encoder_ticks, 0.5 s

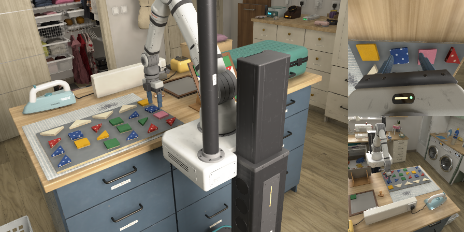R joints -4 30 121 0 29 87, 505 30 54, 0 0 -100, -99 -12 0, 69. Torso joints 593. Base. Camera -760 692 683, 77 -46 -45, -55 -83 -8
2004,2391,3423,2047,2380,3041,69,593,0,0,2048

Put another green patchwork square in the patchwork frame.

1783,2354,3492,2057,2347,3310,69,593,0,0,2048
